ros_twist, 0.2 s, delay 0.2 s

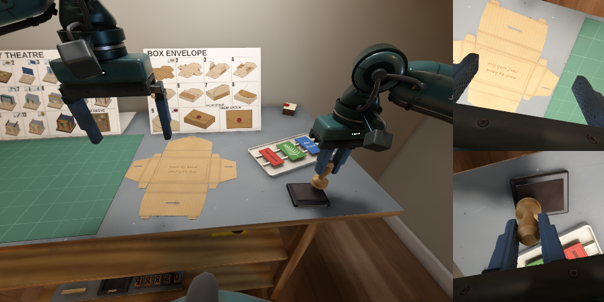R 384 -264 95, 1 1 -100, 1 100 1, 23. L 397 127 204, 0 0 -100, 0 100 0, 110. Base. Head -6 38. Camera 115 -9 373, 78 -8 -62, -10 -99 0

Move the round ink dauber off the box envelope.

right_twist: {linear: {x: -0.007, y: -0.169, z: -0.076}, angular: {x: 0.00, y: 0.00, z: 0.00}}
right_gripper: {position: 0.000}
left_twist: {linear: {x: 0.000, y: 0.000, z: 0.000}, angular: {x: 0.00, y: 0.00, z: 0.00}}
left_gripper: {position: 0.110}
cmd_vel: {linear: {x: 0.000, y: 0.000}, angular: {z: 0.00}}
head: {pan: 0.00, tilt: 0.00}
